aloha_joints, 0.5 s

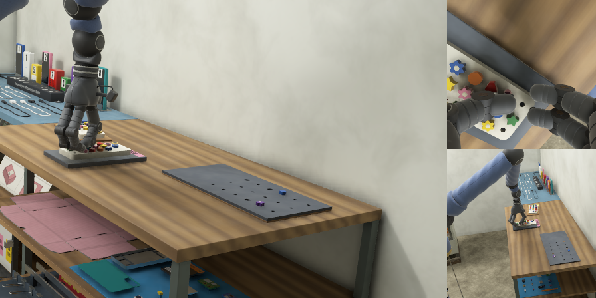R joints -33 133 11 119 -48 20 -7, 611 -482 37, -4 3 -100, -86 51 6, 14, tips 0 -18 159, 15 19 160, -15 18 160. Torso joints 613. Base. Camera -1001 -502 429, 95 -20 -22, -18 -98 9
[-0.584, 2.314, 0.183, 2.071, -0.830, 0.345, -0.128, 0.09, 0.000, -0.018, 0.159, 0.015, 0.019, 0.160, -0.015, 0.018, 0.160, 0.613, 0.000, 0.000, 0.000]

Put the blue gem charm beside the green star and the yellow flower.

[-0.423, 2.237, 0.063, 2.067, -0.905, 0.383, -0.141, 0.12, 0.000, -0.021, 0.159, 0.015, 0.019, 0.160, -0.015, 0.018, 0.159, 0.613, 0.000, 0.000, 0.000]
